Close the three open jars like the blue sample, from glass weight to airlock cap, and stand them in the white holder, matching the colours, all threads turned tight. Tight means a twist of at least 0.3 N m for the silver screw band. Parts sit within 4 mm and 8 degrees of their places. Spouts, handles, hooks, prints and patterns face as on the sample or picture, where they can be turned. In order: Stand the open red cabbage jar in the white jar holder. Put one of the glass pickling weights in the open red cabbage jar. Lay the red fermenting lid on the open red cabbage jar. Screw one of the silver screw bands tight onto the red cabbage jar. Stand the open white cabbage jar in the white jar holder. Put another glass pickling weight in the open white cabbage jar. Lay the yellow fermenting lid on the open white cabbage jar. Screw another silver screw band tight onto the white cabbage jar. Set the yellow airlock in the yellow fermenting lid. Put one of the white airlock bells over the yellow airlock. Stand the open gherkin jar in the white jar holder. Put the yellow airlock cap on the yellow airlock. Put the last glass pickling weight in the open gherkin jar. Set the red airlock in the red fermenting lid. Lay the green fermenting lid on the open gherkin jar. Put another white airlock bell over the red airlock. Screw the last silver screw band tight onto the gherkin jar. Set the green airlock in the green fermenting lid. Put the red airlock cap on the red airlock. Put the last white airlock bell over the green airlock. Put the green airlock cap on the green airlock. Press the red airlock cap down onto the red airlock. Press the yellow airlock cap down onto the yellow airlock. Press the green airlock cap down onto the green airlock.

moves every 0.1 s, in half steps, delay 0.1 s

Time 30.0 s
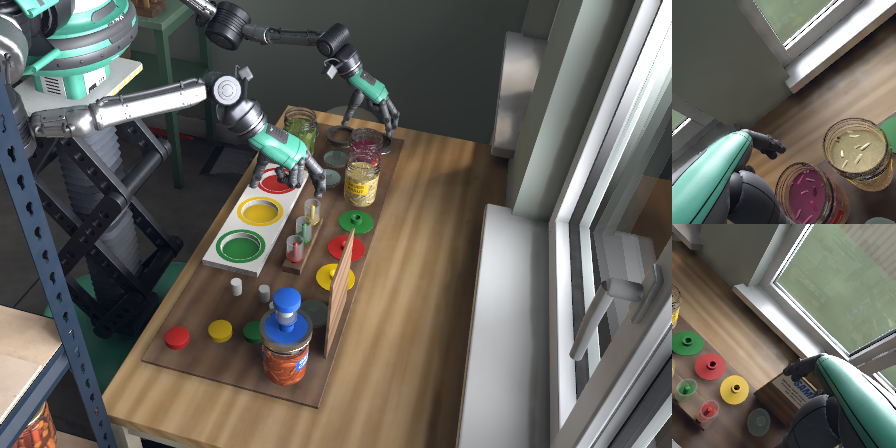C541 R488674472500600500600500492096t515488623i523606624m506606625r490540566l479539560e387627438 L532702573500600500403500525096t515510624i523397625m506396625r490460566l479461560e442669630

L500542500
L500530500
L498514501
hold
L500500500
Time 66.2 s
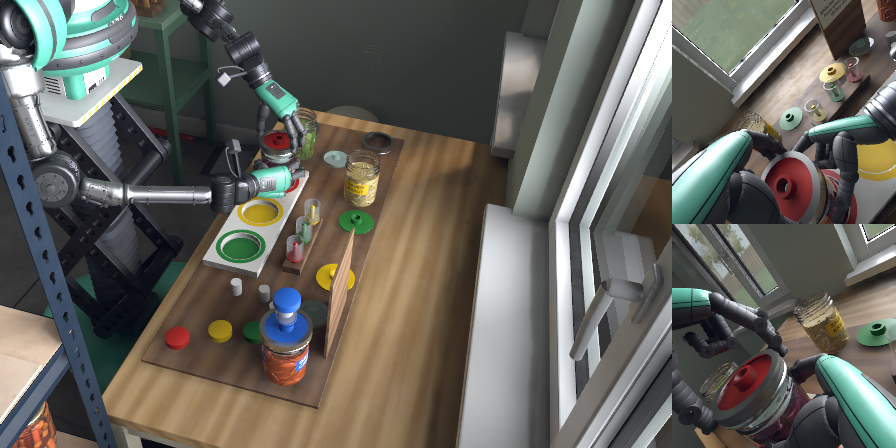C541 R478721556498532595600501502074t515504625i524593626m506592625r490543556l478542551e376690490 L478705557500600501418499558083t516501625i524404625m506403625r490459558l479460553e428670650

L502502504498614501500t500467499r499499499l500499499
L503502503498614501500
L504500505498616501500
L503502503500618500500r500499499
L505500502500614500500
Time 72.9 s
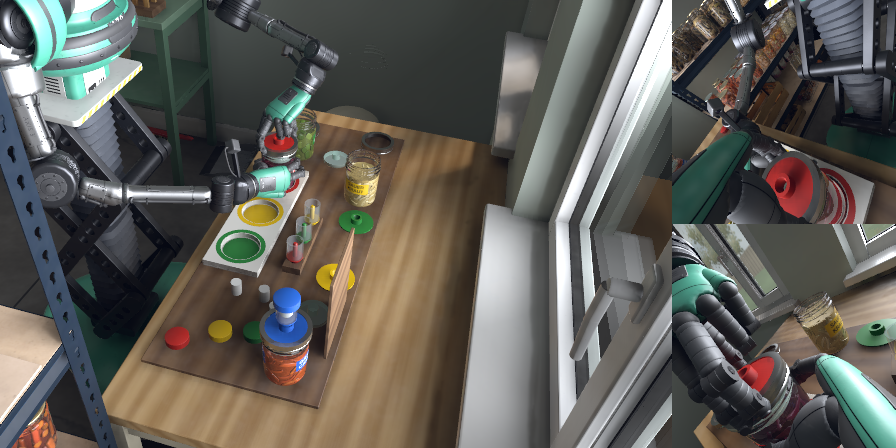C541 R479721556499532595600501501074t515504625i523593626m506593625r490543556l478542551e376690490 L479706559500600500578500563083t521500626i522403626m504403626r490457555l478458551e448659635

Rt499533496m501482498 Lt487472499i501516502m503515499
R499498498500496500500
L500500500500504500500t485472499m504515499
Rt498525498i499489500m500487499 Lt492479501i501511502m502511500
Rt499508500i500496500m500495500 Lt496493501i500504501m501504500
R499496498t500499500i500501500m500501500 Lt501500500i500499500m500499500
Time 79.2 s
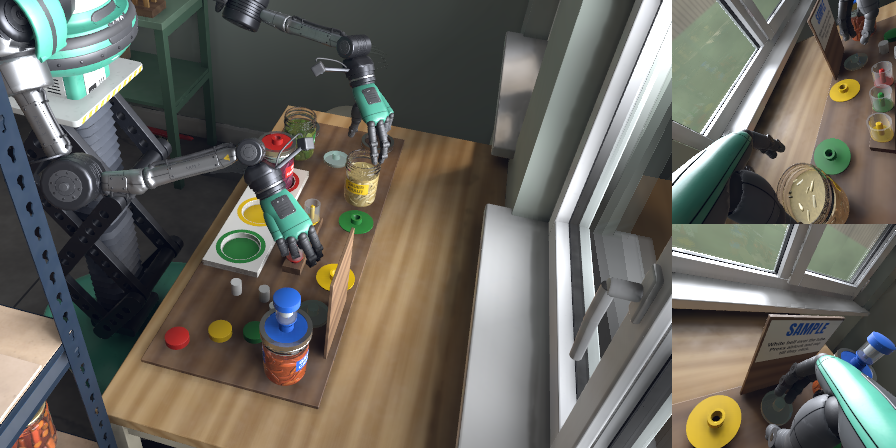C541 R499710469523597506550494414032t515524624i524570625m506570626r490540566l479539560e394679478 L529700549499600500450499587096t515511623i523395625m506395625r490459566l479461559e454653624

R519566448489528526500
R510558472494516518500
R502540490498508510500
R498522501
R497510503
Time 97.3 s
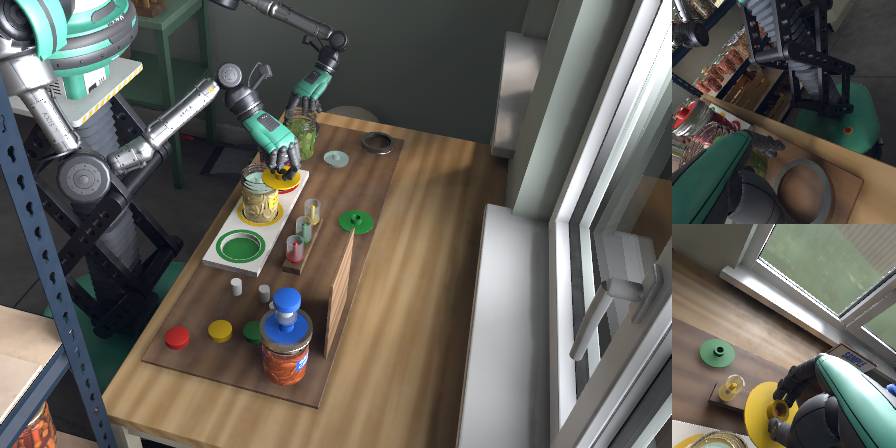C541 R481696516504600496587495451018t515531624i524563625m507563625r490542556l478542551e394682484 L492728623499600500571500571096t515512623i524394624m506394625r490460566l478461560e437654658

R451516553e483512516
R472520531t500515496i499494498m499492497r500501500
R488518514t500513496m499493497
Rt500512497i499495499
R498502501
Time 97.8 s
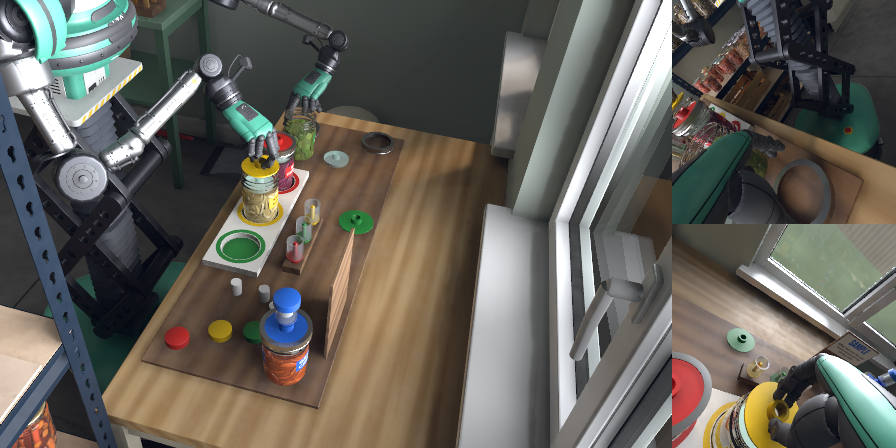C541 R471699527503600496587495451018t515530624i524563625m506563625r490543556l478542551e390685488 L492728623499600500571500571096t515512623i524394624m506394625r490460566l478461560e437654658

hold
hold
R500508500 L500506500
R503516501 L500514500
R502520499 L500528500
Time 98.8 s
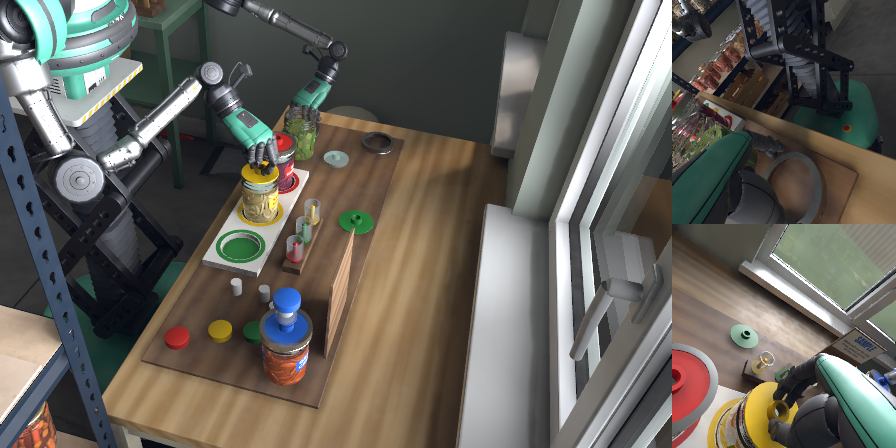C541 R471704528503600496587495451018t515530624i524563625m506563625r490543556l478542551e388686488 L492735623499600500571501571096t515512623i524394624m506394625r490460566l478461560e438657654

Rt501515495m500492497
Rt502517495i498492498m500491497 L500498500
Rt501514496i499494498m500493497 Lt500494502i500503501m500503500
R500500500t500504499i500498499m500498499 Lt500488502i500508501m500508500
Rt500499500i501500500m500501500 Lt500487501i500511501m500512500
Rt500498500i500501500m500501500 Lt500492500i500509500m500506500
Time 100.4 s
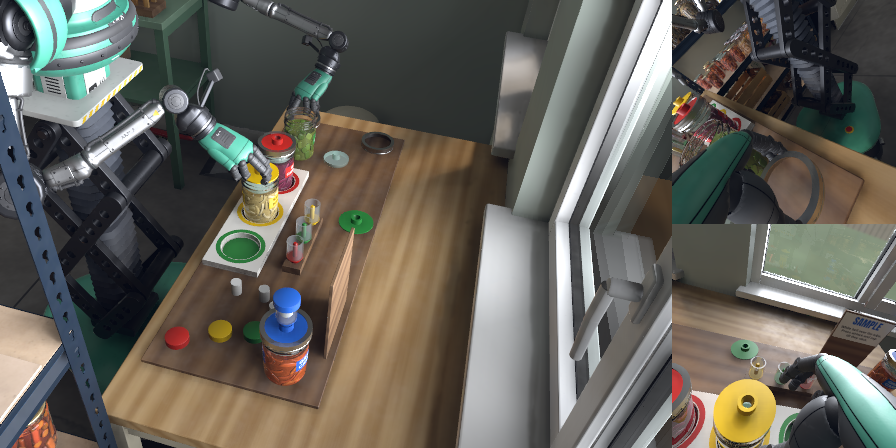C541 R466700518518594528588498452072t515504624i524591625m506591626r490541564l478539557e361685474 L492728623499600501569500573084t514501626i524403626m506402626r490460560l479460554e436654659

R493588488567500467500i500506499r500500501 L499374498500472500500
R513580514548502475500 L501372497498466501500r500499499l500499499
R525570537529502486500 L499372494498464501500
R531552552512502493500 L498370490498462501500e477444538
R526540550 L497370488498460501500t502470500r499499499l500499499e477442534
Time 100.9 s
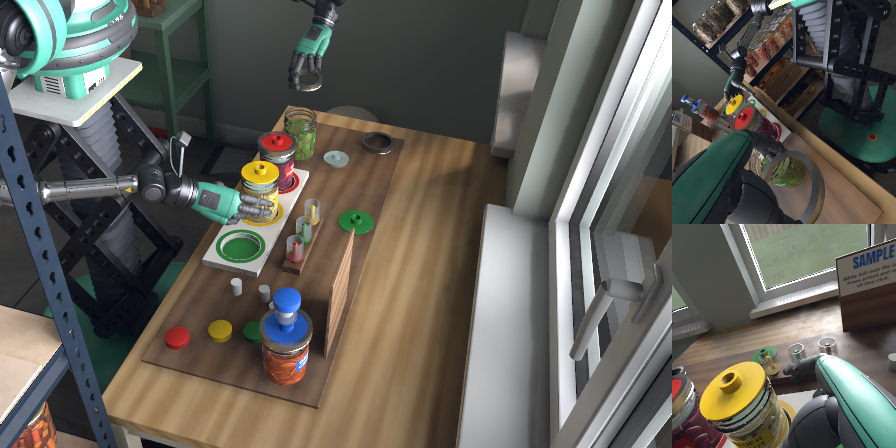C541 R465719518539559571588501452096t515488623i524606624m506606626r490540566l479539560e344681473 L492694622500600501547499588083t515501626i524403626m506402626r490459557l479459552e430642671

R519528540 L495372483498458501500
R517520530 L493376473498458501500
R510514518 L489394455501460502500
L485414435501462502500
L482434412498462501500
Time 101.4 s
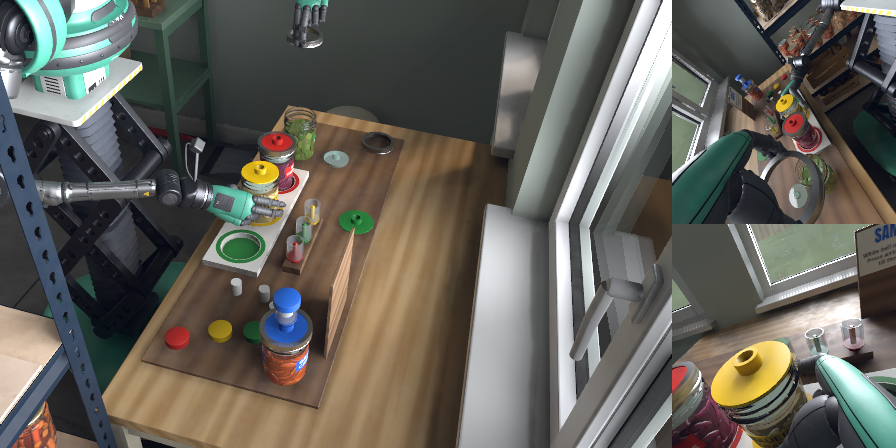C541 R470727527540557572587500451096t515488623i524606624m506606626r490540566l479539560e349687482 L490663616500600501514500599083t515501626i524403626m506402626r490458556l478458551e425630677

L477446395498460501500
L475452385498458501500
L473454381498458501500
L473454381498458501500
L473454379500458500500e570508440
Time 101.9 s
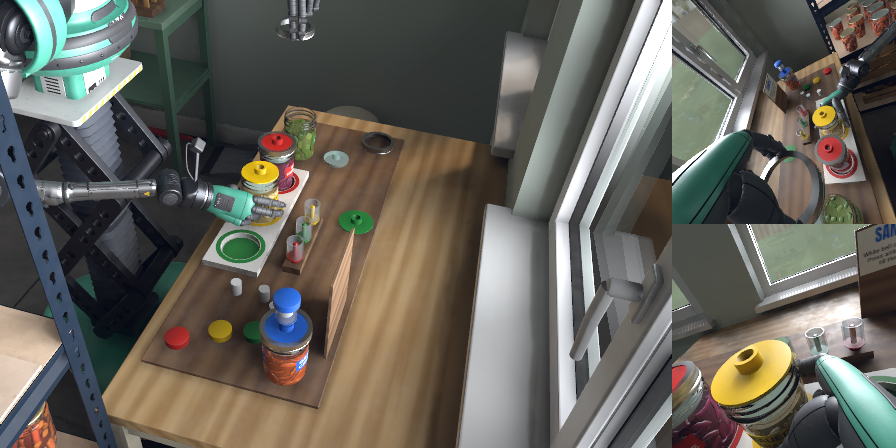C541 R470727527540557572587500451096t515488623i524606624m506606626r490540566l479539560e349687482 L485649590499600500479499598083t515501626i524403626m506402626r490458556l478458551e432632672

L473454379500458500500
L473452379498458501500
L473454379497458499500
L473454381499458498500
L474458387500458500500
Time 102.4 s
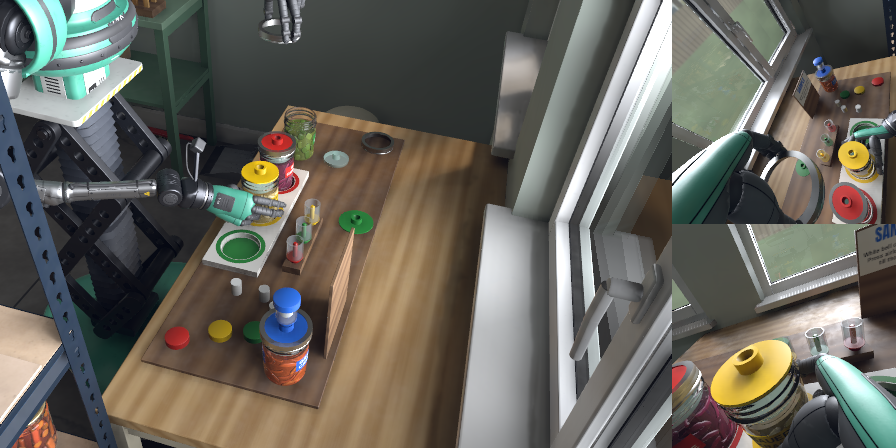C541 R470727527540557572587500451096t515488623i524606624m506606626r490540566l479539560e349687482 L478637559500600500445500584083t515501626i524403626m506402626r490458556l478458551e452631651

L475466395498460501500
L480492411498464501500
L483520429499468498500
L488560451500468500500
L492592466500464500500
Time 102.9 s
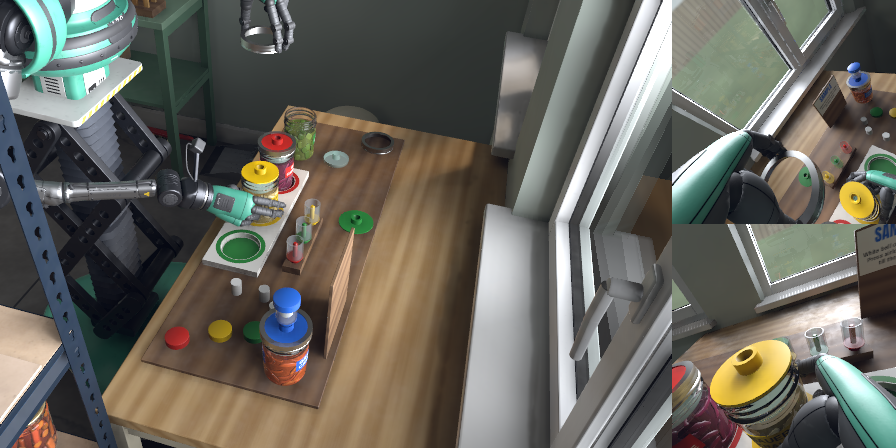C541 R470727527540557572587500451096t515488623i524606624m506606626r490540566l479539560e349687482 L472633535500600501421500561083t515501626i524403626m506402626r490458556l478458551e462624625

L497618477498462501500
L497626484497460499500e494548485
L498628490499460498500
L497628493500464500500
L498630494500468500500
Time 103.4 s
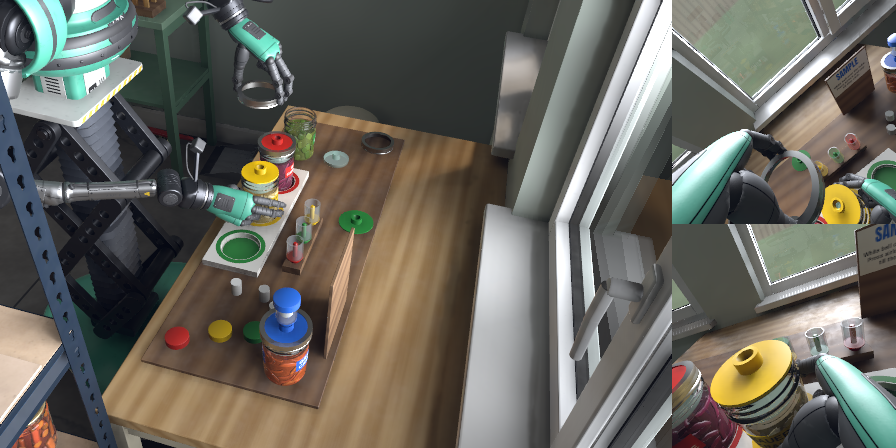C541 R470727527540557572587500451096t515488623i524606624m506606626r490540566l479539560e349687482 L471661529500600500405501532083t515501626i524403626m506402626r490458556l478458551e462635618

L498630496500470500500e484554487
L499622498500476500500e483548490
L502612499500484500500e482544494
L500586500500492500500e486534497
L500558500
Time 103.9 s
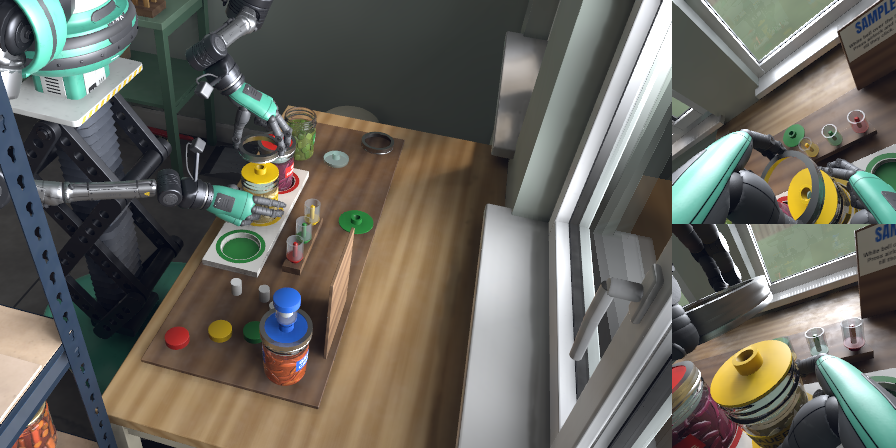C541 R470727527540557572587500451096t515488623i524606624m506606626r490540566l479539560e349687482 L471692528500600500400500509083t515501626i524403626m506402626r490458556l478458551e457649615

L500528500
L500510500
Lt501471500i498516502r500499500
hold
Rt500507502i500498501m500498500
R499500498t500512501i500493501m500492499 L498498501t501469500i499518502m500516500
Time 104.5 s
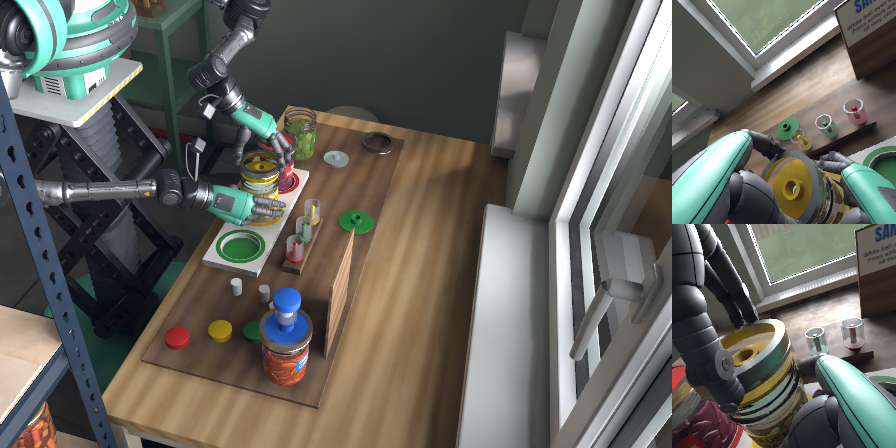C541 R470727527540557572587500451096t515488623i524606624m506606626r490540566l479539560e349687482 L471700528500600500400500508083t515501626i524403626m506402626r490458556l478458551e456652615

Rt500515501i500489501m500488500 L497498499
R501500497i500488500m500488500 L497500499500498500500
Rt500503500i500491500m500495500 L497500499
Rt500499500i500496500m500495500 L497500499
Rt500508500m500498500
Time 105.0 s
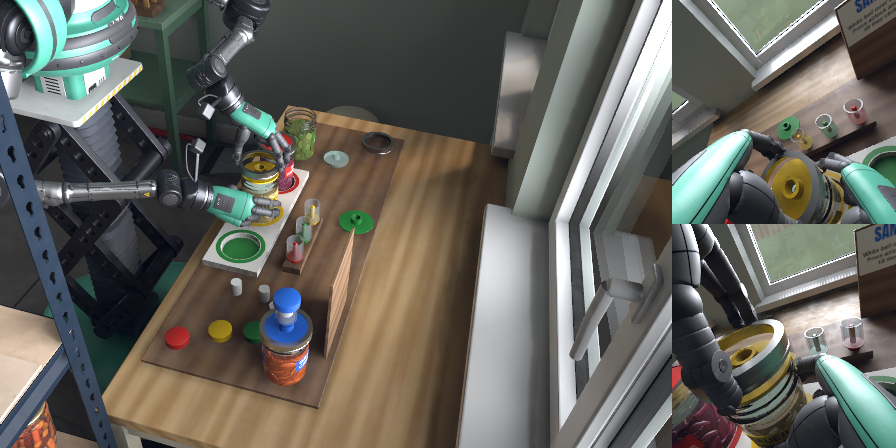C541 R470727527540557572587500451076t515501624i524592625m506593625r490540566l479539560e349687482 L470700527500600500400500507083t515501626i524403626m506403626r490457556l478458551e456652615

Rt501523500i499492501m500491500r500500497l500500498
Rt502536496i499485500m500486498
Rt502539495i499482500m500483498r500500497l501500497
Rr500500497l501501497
Rt502536495r500500497
Rt502534496i498484500m500485498r500500497l500500498
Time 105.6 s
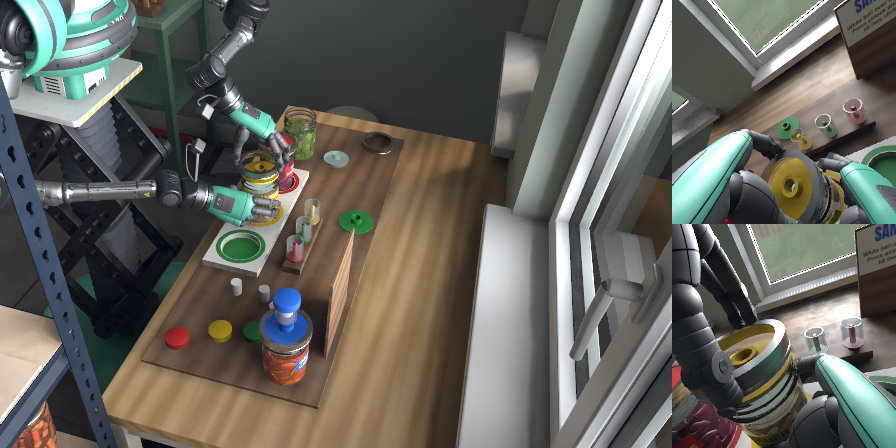C541 R470727527540557572587501451072t515504624i524591626m506591625r490540563l479539557e349687482 L470700527500600500400500507083t515501626i524403626m506403626r490457556l478458551e456652615

Rt502532496r500500497l500500498
Rt502530497i499486500m500486499l500500498
Rt502529497m500487499r500501497l500501498
Rt502528497i499487500l500501498
R500498500t501527498m500488499
Ri499488500m500489499r500501499l500501499
Rt501525498i499489500m500490499l500501499 L500500500
Rt502524498r500501499
Rt502523499i499490500r499501499
Rt501521499m500491499 L500500500
Rt501518500i500492501m500493500 L502504499
L503510501
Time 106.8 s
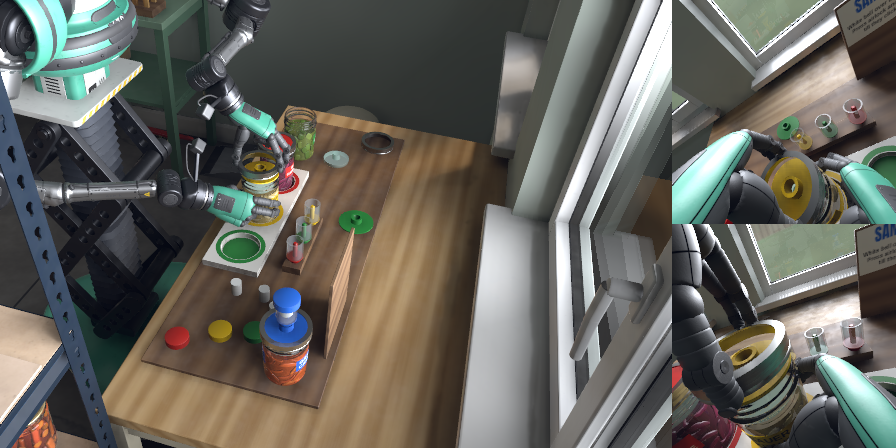C541 R470727527540557572587501451073t515503624i524591625m506591625r490542556l478542551e349687482 L470700527500600500400500507083t515501626i524403626m506403626r490457556l478458551e456652615

L503518501
Rt502524499i499489500m500489499 L503520501
Rt503535496i499483500m500484498 L500518500
Rt503537495i499482500m500483498r500501500
hold
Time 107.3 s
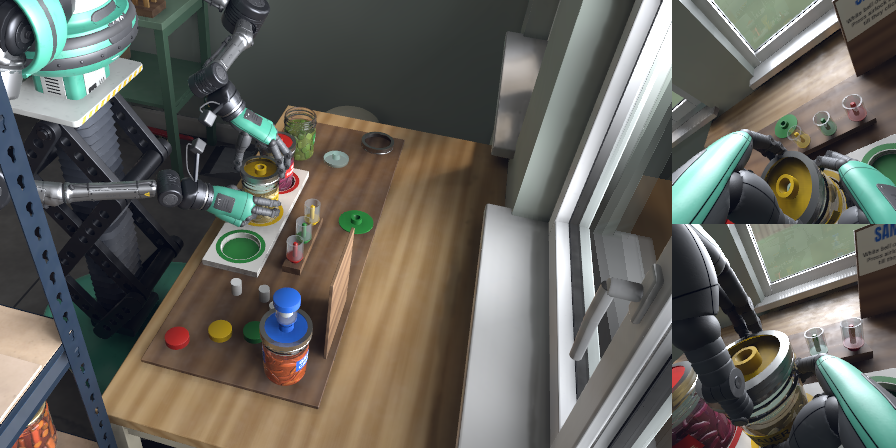C541 R470727527540557572587501451073t515503624i524591625m506591625r490542556l478542551e349687482 L471704527500600500400500507083t515501626i524403626m507402626r490457556l478458551e455653615

Rt502534496i499483500m500484498
Rt502532496i499484500m500485498
Rt502529497i499486500m500487498 L500502500501510502500
Rt502528498m500488499 L498502501501530502500
Rt502526498i499487500 L499502503501554502500e509476551
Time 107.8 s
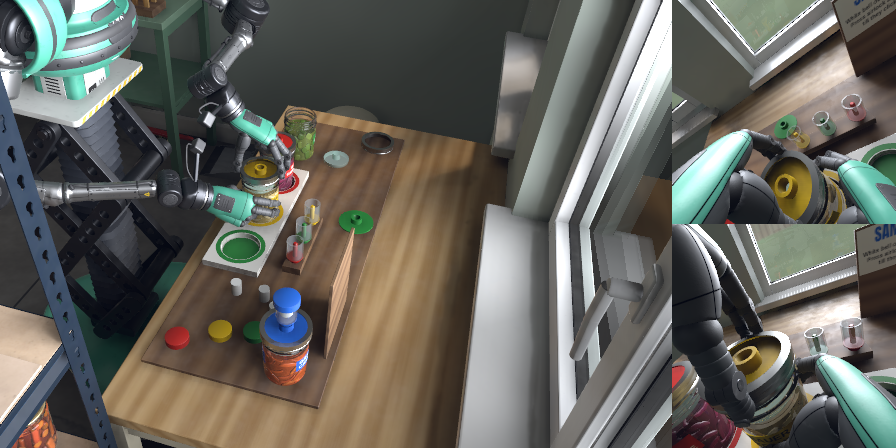C541 R470727527540557572587501451072t515504624i524592625m506591625r490543556l478542551e349687482 L471705527501600500400501509083t515501626i524403626m506403626r490457556l478458551e455653615

Rt502524498i499488500m500489499 L498502505501578502500
L498502505501598502500
Rt501523498i499489500m500490499 L498504505501612502500e503450575
Rt501521499i499490500m500491499 L498504505501612502500
Rt501519500i500492501m500493500 L501504506499600503500e513436529
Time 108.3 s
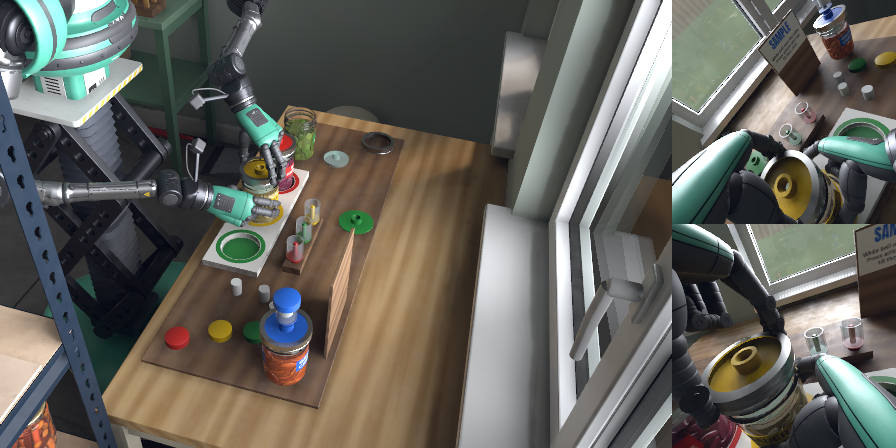C541 R470727527540557572587500451073t515503624i524591625m506591625r490543556l478542551e349687482 L470705528501600501430500571083t515501626i524403626m506402626r490457556l478458551e457645631

Rt501517500i500493501m500494500 L501504506500588504500
Rt501516500 L502502506502582504500
Rt501522499i499490500m500491499 L504502505503580501500
Rt502532497i499485500m500486498 L504504505502580499500
Rt502535496i499484500m500485498 L504504505503586501500
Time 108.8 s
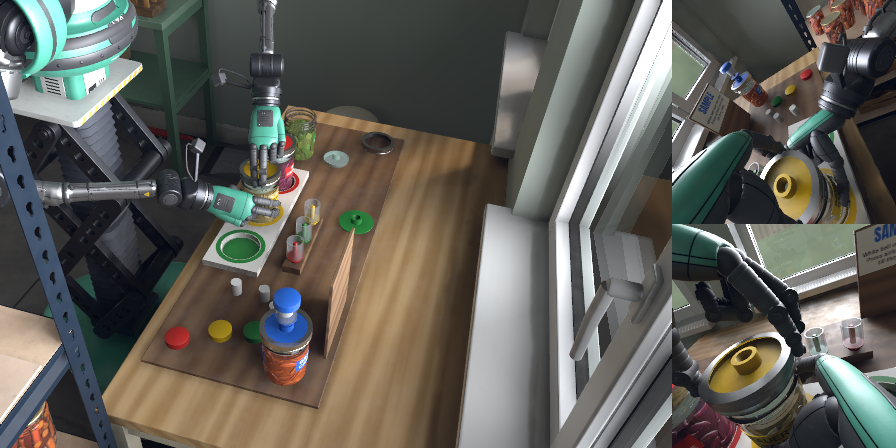C541 R470727527540557572587500451073t515503624i524592625m506591625r490543556l478542551e349687482 L471705529501600500501500600083t516501626i524403626m506402626r490457556l478458551e459634633

Rt502534496 L504504505503598501500
Rt501531497i499485500m500486499 L505504502503604501500
Rt501529497i499486500m500487499 L505502502503602501500t499470499i498519501m500517499e507510408
Rt501527498i499487500m500488499 L505502502503592501500
Rt501526498 L505502502502574499500
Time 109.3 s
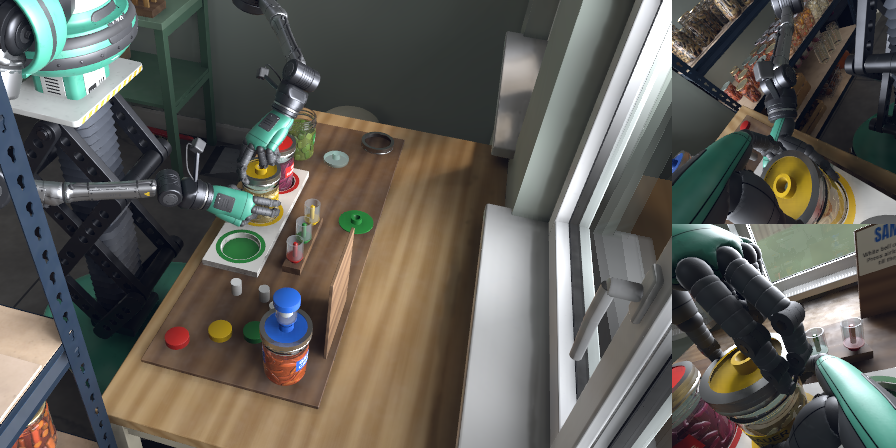C541 R470727527540557572587500451072t515504624i524591625m506591625r490543556l478542551e349687482 L471706529500600500574500568083t516500626i524403626m506402626r490457556l478458551e461640618

Ri499488500m501489499 L503502501502552499500
Rt500525498 L503500501504526498500
hold
Rt500524498 L503500503501502497500
Rt500523498m500490499
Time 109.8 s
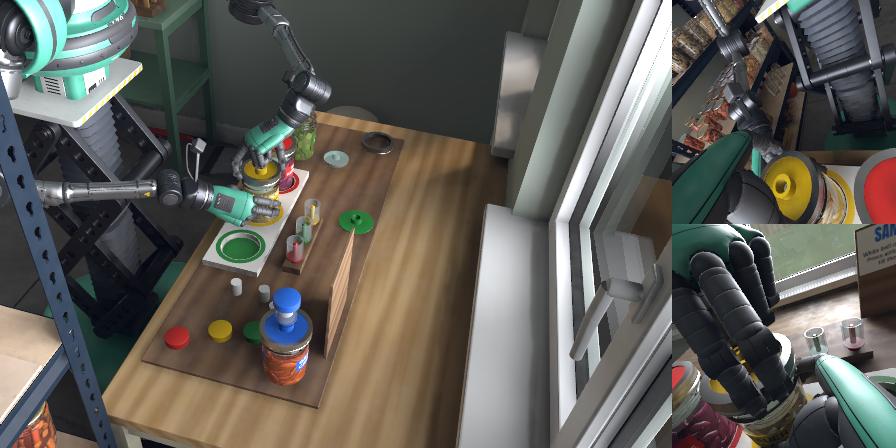C541 R470727527540557572587500451073t515504624i524592625m506591625r490543556l478542551e349687482 L472706529499600500594500535083t515501625i524403626m506403625r490457556l478458551e460640606

Rt500523499i500489501
Rt500522499 Lt499482501i499511501m500510500
Rt500521499 Lt500497500i500502500m500502500
Rt500524498i499488500m500489499 L503498501t500501500i500499500m500499500
Rt501528498i499486500m500488499 L503500501t500502500i500499500m500499500
Rm500487499 Li500499501m500499501
Rt501527498i499487500m500488499 Lt500502500i500499500m500499500
Rt501526498 L500500500502492499500t500505499i500497499m500495500r500501502l500501502
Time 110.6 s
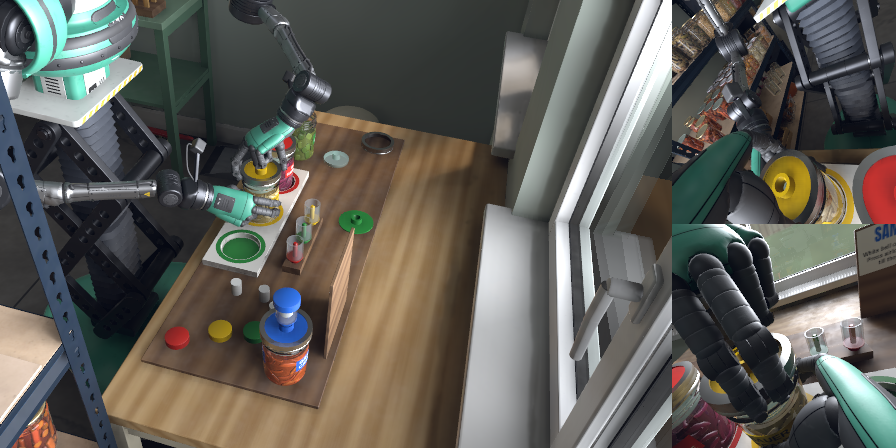C541 R470727527540557572587501451073t515504624i524592625m506591625r490543556l478542551e349687482 L472706529500600500594500535089t515503625i524399625m506399625r490457556l478458551e460640606

L500500500500472500500t500506499i500496499m501495500r500503504l500501503e503496527
Rt501525498i499488500m500489499 L499498503500448500500t500506499i500496499r500502506l501503504
Rt500524498 L497496503500426500500i500499500m500499500r500501504l501501505
Rt500523499i499489501 L496496502500408500500e497494590
Rt500522499m500490500 L498496501498400501500m500501500r500500502l500500503
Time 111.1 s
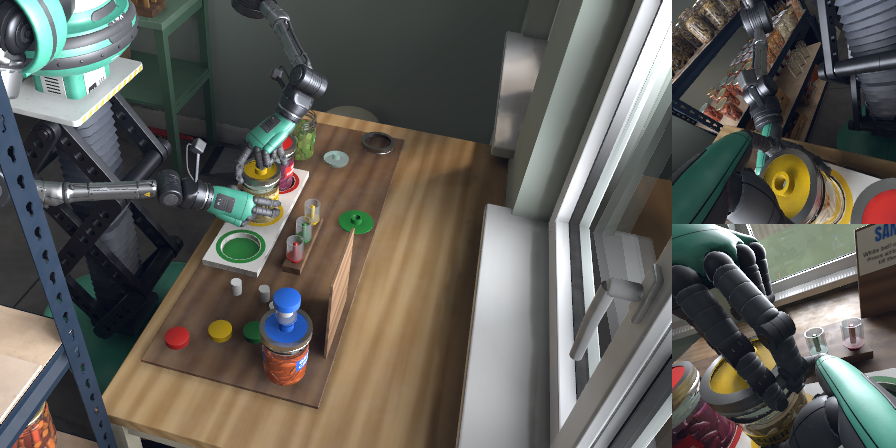C541 R470727527540557572587501451073t515504624i524592625m506591625r490543556l478542551e349687482 L472706529500600501578499563096t515510624i524395625m507394626r490460562l479461555e461639616

Rt501520499i499490500m500491499 L497496499497398499500r500500502
Rt501523499i499488500m500489499 L496498500497406499500r500500502l500500502e497464555
Rt501526498i499486500m500487499 L493498499498416501500r500500502e497474538
Ri499487500m500488499 L493498499499420503500r500500502e488514529
Rt501524498i499488500m500489499 L495500498501414502500e477562523
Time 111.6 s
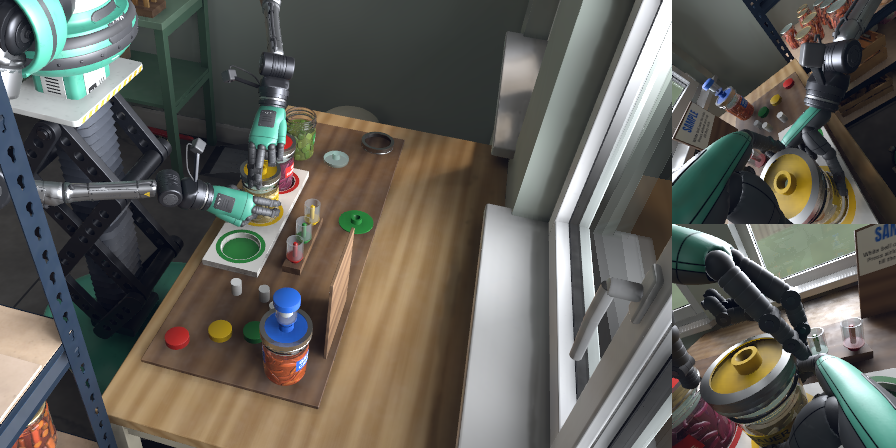C541 R470727527540557572587501451073t514504624i524592625m506591625r490543556l478542551e349687482 L471705529500600501506499600096t515511623i524395624m506395626r490460565l478461559e460633633

Rt501523499 L499500498500408500500e467590510
Rt501522499i499489500m500490499 L501500497499398498500
Rt501520500i500490501m500491500 L500498496499388498500
Rt501519500 L501500493501388497500
Ri500491501 L501500493501394497500
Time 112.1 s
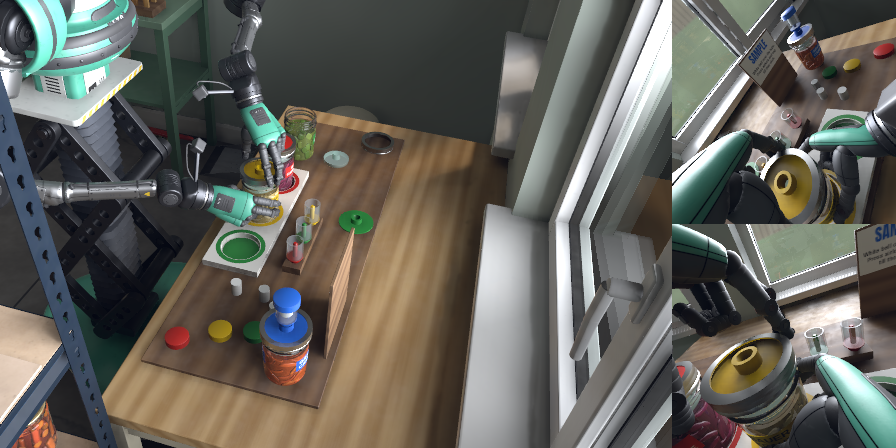C541 R470727527540557572587501451073t514503624i524592625m506591625r490543556l478542551e349687482 L470705529499600500438500579096t515511623i524395625m507395626r490460566l478461559e454650632

Rt501525498i499487500m501488499 L500500496502410499500
Rt502536495i499482500m500483498 L499500498502430499500e498518434
Rt502538494i498481499m500482497 L500500500502454499500
Rt502537495 L500500500502478499500
Rt502534496i499482500m500483498
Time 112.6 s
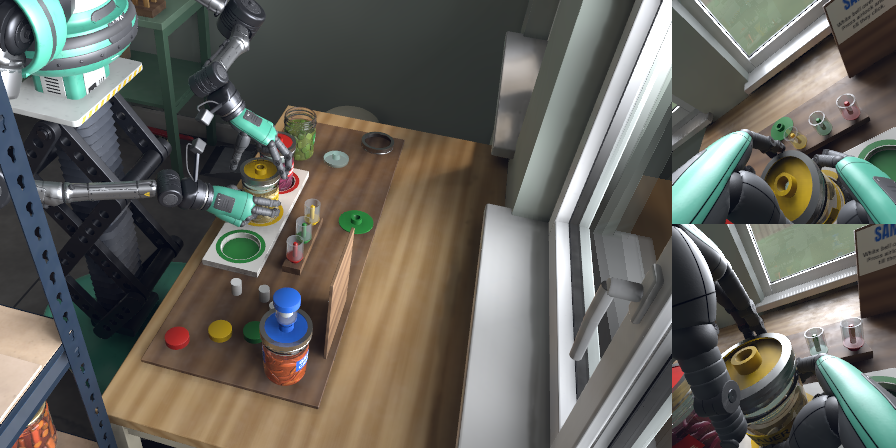C541 R470727527540557572587501451072t514504624i524592625m506591625r490543556l478542551e349687482 L471705527501600499401501510096t515511623i524395625m507395626r490460566l478461559e452658616

Rt502531496i499485500m500486498
Rt502528497i499487500m500487499
Rt502525498i499488500m500489499 Lt500492501i500506501m500505500
Rt501522499i499489501m500491500 Lt500487501i500512501m500510500
Rt501518500i499491501m500492500 Lt500493501i500507501m500511500
Rt501516500i499492501m500494500 Lt500499500i500496499m500504500
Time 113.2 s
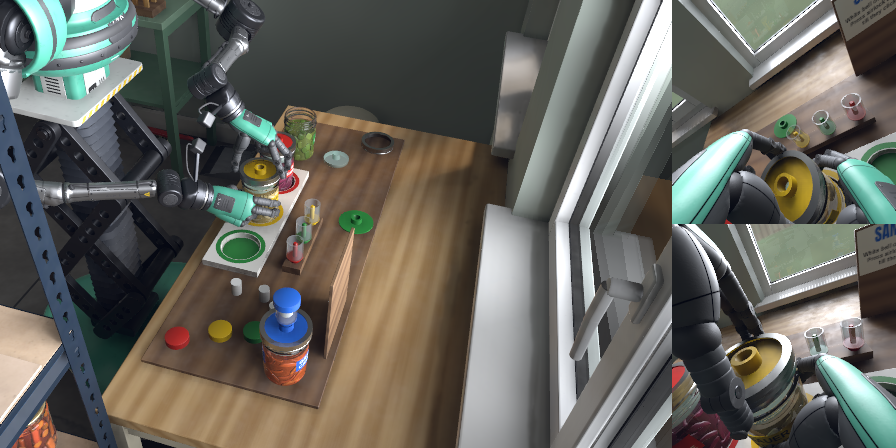C541 R470727527540557572587501451073t514503624i524592625m506591625r490543556l478542551e349687482 L471705527501600500400501508089t515503625i524400626m506400626r490460566l478461559e452659615

Rt502519499i499491500m500492499 Lt500488501i499501501m500504500r500500499l501500499
Rt502529498i499486500m500487499 Lt501475501i499509502m500510500r500500497l501500497
Rt503537495i499482500m500483498 Lt501466499i499517503m500517500
Rt503536495i499483500m500484498 Lr500500497l501500497
Rt503534496i499484500m500485498 L500500500500510500500t502466498m500517499r500500497l501500498
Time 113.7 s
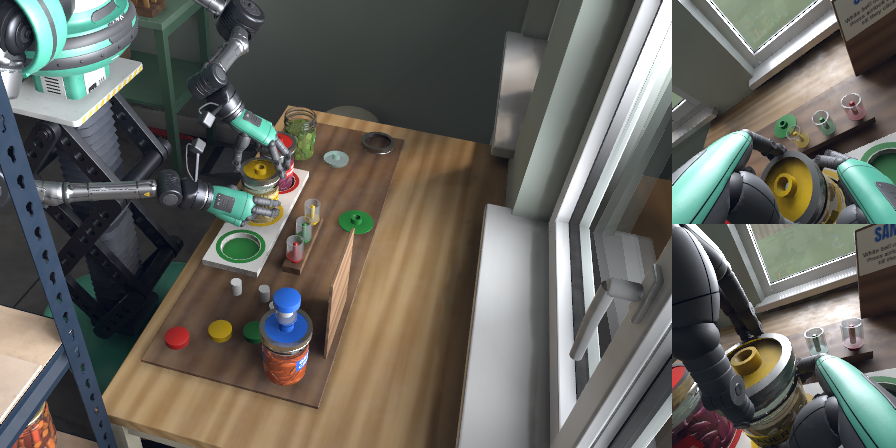C541 R470727527540557572587500451072t514503624i524591626m506591625r490543556l478542551e349687482 L470705527501600500400501508085t515501625i524400626m506402626r490460563l479461557e452659615

Rt502532497i499485500m500486499 L500500500501532502500m500516499l500500498
Rt502528497i499486500m500488498 L499502503501558502500r500500497l500500498e510474550
Rt502526498i499488500m500489499 L499502503500580500500
Rt502525498 L500502504500598500500r500499497l500499498
Rt501524498i499489500m501490499 L498502505501610502500e509450572
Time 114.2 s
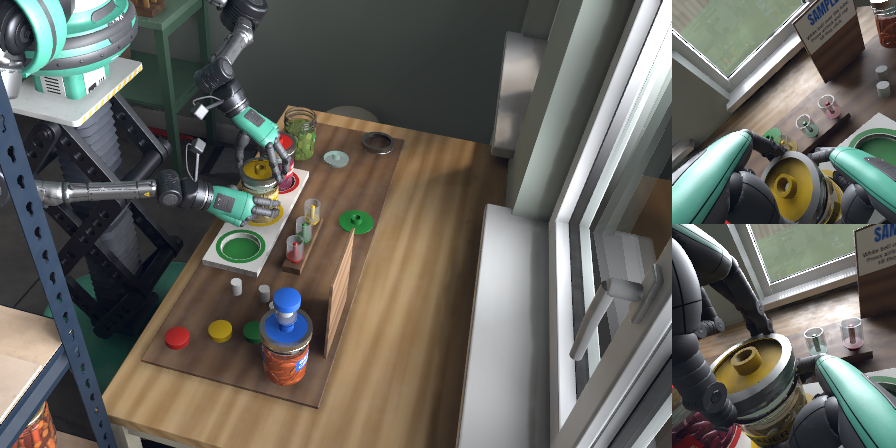C541 R470727527540557572587500451072t515503624i524591625m506591625r490543556l478542551e349687482 L470705527500600500406500535084t515501625i524401626m505403626r490460560l479460554e454654624

Rt501522499 L499502507501610502500
Rt501521499i499490500m501491499 L501502506501602502500t501466498m501516499r500499498l500499498e516440528
Rt501518500i499492501m500493500 L502502506501592502500
Rt501518500i500493501m500494500 L504502505501588502500
Rt501519500i500492501m500493500 L504502505501586502500t500466498r499498499
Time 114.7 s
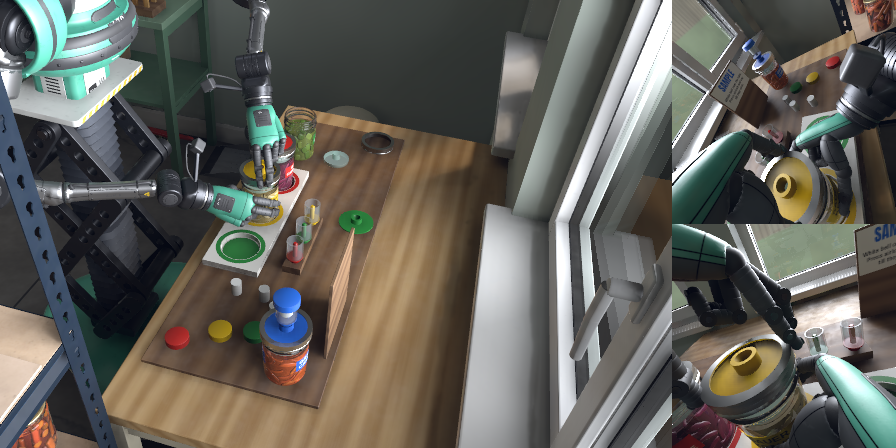C541 R470727527540557572587501451073t515503624i523591625m506590625r490543556l478542551e349687482 L470705528500600500477500597084t515501625i524401626m505403626r490459556l478459551e457641635

Rt502525498i499489500m500490499 L504502505502586499500
Rt502535496i499483500m500484498 L506502504502594499500
Rt502538495i499482500m500483498 L505502502503604501500
Rt502535496m500484498 L505502502503604501500e511506408
Rt502533496i499484500m500485498 L504502500502600499500
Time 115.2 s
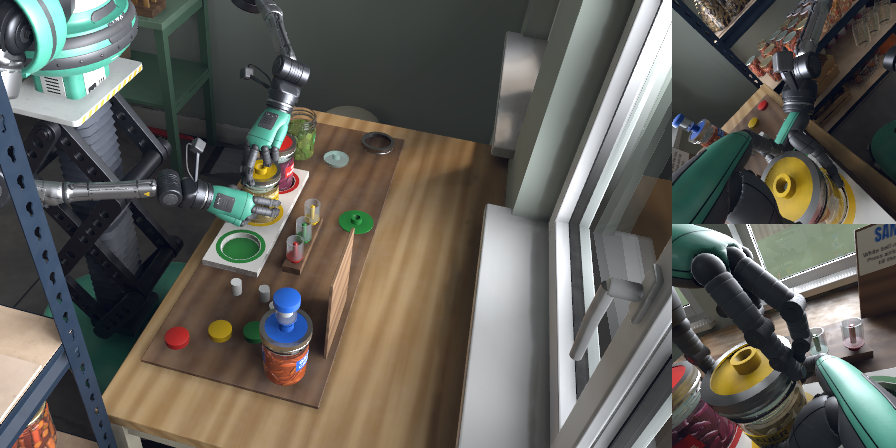C541 R470727527540557572587500451072t515504624i524591626m506591625r490543556l478542551e349687482 L471706529500600500553500585084t515501625i524401626m506403626r490457556l478459551e459642625

Rt501531497i498485500m500486499 L504502500502584499500
Rt501530497m500487499 L503502501502564499500
Rt501528497i499486500 L503500501502538499500
Rm500488499
Rt501527498i499487500
